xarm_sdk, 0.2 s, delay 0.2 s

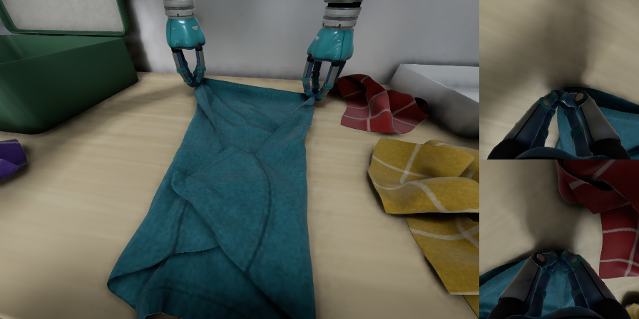R 585 -139 825, 3 0 -100, -98 -18 -3, 1, tips 0 -5 124, 5 0 125, 0 9 124, -10 0 124. L 614 166 839, 7 0 -100, 88 -47 6, 0, tips 0 5 122, 4 0 126, 0 -8 125, -9 0 125. Base. Head 5 42. Camera 161 7 981, 74 7 -67, 9 -100 0
right.set_servo_cartesian([585.0, -139.5, 824.5, -178.4, -0.6, -79.6])
right.set_gripper_position(7)
right.move_thumb(0.0, -5.1, 123.9)
right.move_index(4.9, 0.0, 125.4)
right.move_middle(0.0, 9.3, 123.9)
right.move_ring(-10.1, 0.0, 123.6)
left.set_servo_cartesian([614.3, 166.3, 838.6, 176.4, -1.8, 62.0])
left.set_gripper_position(0)
left.move_thumb(0.0, 4.7, 122.0)
left.move_index(4.2, 0.0, 126.3)
left.move_middle(0.0, -8.4, 125.3)
left.move_ring(-9.3, 0.0, 124.8)
base.move(0.0, 0.0, 0.0)
head.move(5.1, 41.9)

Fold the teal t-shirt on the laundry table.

right.set_servo_cartesian([586.5, -140.1, 828.4, -177.9, -0.5, -79.5])
right.set_gripper_position(0)
right.move_thumb(0.0, 23.8, 99.9)
right.move_index(-35.0, 0.0, 84.7)
right.move_middle(0.0, -30.4, 86.9)
right.move_ring(28.7, 0.0, 88.5)
left.set_servo_cartesian([618.3, 166.4, 846.8, 175.6, -2.3, 62.0])
left.move_thumb(0.0, -20.7, 100.6)
left.move_index(-38.7, 0.0, 84.9)
left.move_middle(0.0, 32.3, 85.4)
left.move_ring(30.9, 0.0, 86.4)
base.move(-0.1, 0.0, 0.0)
head.move(5.0, 41.8)
